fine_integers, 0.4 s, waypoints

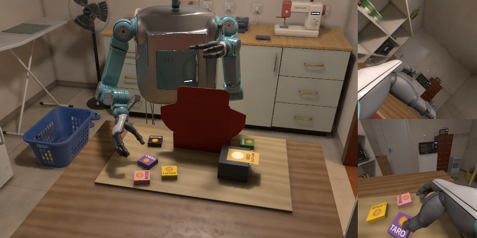R 548 -210 92, 44 56 -70, 77 -63 -2, 76, tips 15 1 125, 21 92 125, 4 92 125. L 463 44 439, 29 -96 4, -95 -29 -13, 96, tips 15 12 123, 21 -106 124, 4 -106 125. Base. Camera 1666 -152 834, -87 9 -49, 10 99 0
54753,-20973,9217,-23680,-11121,-9763,7589,1518,148,12480,2110,9246,12522,415,9228,12532,46307,4405,43860,13450,-11391,15318,9600,1516,1193,12311,2122,-10561,12426,407,-10614,12531,0,0,0

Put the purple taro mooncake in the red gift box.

53314,-18002,8618,-24918,-10927,-9129,7597,1482,185,12474,2111,9325,12601,414,9196,12532,46309,4414,43859,13449,-11391,15316,9600,1514,1192,12312,2123,-10560,12426,407,-10614,12531,-7,21,1
